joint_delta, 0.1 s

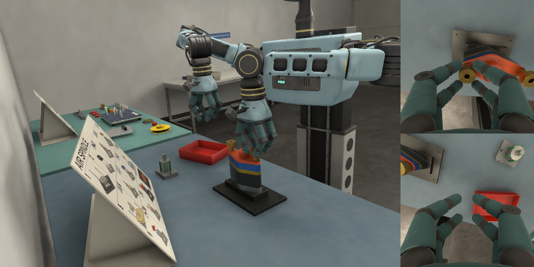R joints 121 36 -111 105 114 -82 140, 443 -118 1065, 0 0 -100, 23 -97 0, 15, tips 19 -16 131, 19 16 131, -19 16 131, -19 -16 131. L joints 91 36 -85 96 -88 96 -32, 485 126 1018, -1 0 -100, -4 -100 0, 14, tips 19 15 131, 19 -15 131, -19 -15 131, -19 15 131. Torso joints 714. Base. Camera 1025 597 1297, -58 -76 -30, -77 63 -11

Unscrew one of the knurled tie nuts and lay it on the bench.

R501500501499501499500501t500501500i500500500m500500500r500500500 L498498504499497504111499t500500500i500500500m500500500r500500500 T499 B500500500
